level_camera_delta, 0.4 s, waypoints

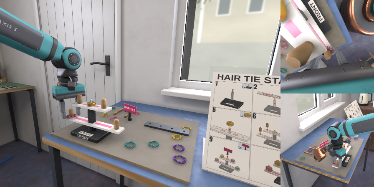R -281 230 568, 0 100 0, -70 0 -71, 48. Camera 1059, 1 23 97, 100 -3 0

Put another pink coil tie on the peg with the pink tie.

R500487501500500500506
